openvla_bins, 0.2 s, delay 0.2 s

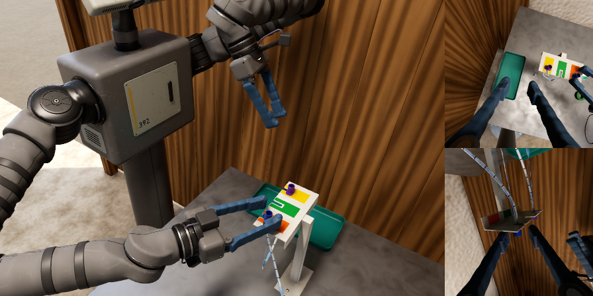R 91 131 668, 90 -21 38, -43 -54 72, 41. L 125 -75 780, 45 83 32, -48 53 -70, 36. Camera 759, 0 -80 -60

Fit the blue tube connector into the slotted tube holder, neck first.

116 115 112 128 128 128 90 128 128 128 128 128 128 75
